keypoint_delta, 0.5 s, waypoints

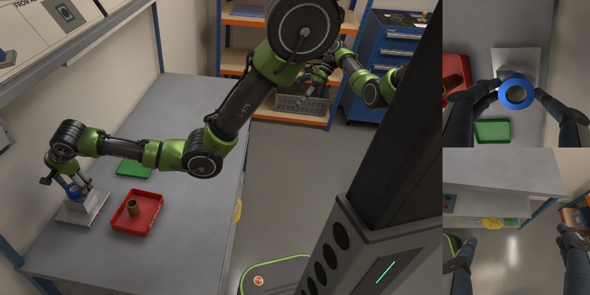R 375 672 1166, -53 79 30, 15 -26 95, 126, tips 0 -75 146, 12 74 147, -12 74 147. L -443 693 582, 0 100 0, -95 0 30, 52, tips 0 36 146, 12 -32 147, -12 -33 147. Base. Camera 796, 1 66 75, 100 -2 0

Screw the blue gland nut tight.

R500500500499500499499500499 L500501501557499528442499468t500468489i500524493m500524493 B500500500
